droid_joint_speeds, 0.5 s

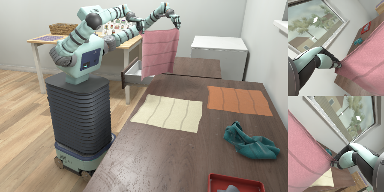R joints 151 21 -78 78 121 -136 147, 497 120 1167, 42 -11 -90, 87 -23 44, 0, tips 10 33 105, 15 40 105, 3 42 105. L joints 98 93 -43 81 128 -73 13, 619 378 1167, 40 -19 -90, -81 38 -44, 0, tips 15 -39 105, 16 -46 106, 4 -37 105. Torso joints 122. Base. Camera 1258 -1167 1437, -46 78 -43, 86 51 0

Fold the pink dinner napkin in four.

[0.01, 0.01, 0.00, 0.01, 0.01, 0.00, 0.01, 1.00, 0.000, 0.000, 0.000, 0.000, 0.000, 0.000, 0.000, 0.000, 0.000, 0.00, 0.01, 0.00, 0.02, 0.00, 0.00, 0.01, 1.00, 0.000, 0.000, 0.000, 0.000, 0.000, 0.000, 0.000, 0.000, 0.000, 0.000, 0.195, 0.003, -0.601]
